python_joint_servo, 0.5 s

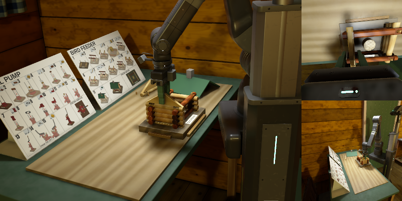R joints -96 28 116 0 36 29, 90 335 144, 0 0 -100, 92 -39 0, 34. Torso joints 443. Base. Camera -1163 256 669, 92 10 -39, 8 -100 -6
arm.servo_j([-1.674, 0.484, 2.023, 0.001, 0.634, 0.499])
arm.gripper.move(0.034)
torso.move(0.443)
base.move(0.000, 0.000, 0.000)

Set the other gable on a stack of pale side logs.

arm.servo_j([-1.572, 0.329, 1.918, 0.000, 0.894, 0.254])
